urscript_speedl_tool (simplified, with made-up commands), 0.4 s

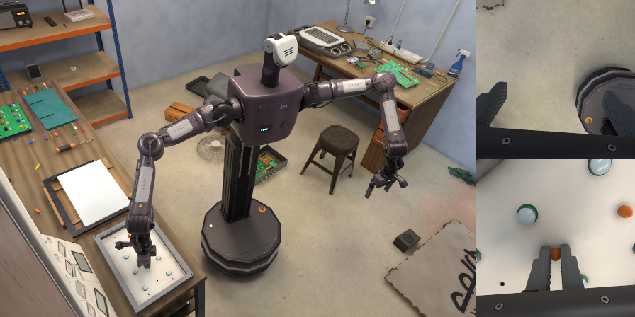R -282 1283 689, 0 100 0, -16 0 99, 11. L 752 1172 1043, 0 100 0, -91 0 -41, 110. Base. Camera 2069, 5 69 72, 100 -7 0

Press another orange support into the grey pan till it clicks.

right: speedl(in_tool([0.002, -0.001, -0.015, -0.01, 0.00, 0.00]), a=5)
right: rq_move(196)
left: speedl(in_tool([0.000, 0.002, -0.001, 0.00, 0.00, 0.00]), a=5)
left: rq_move(0)
set_base([0.000, 0.000, 0.000])
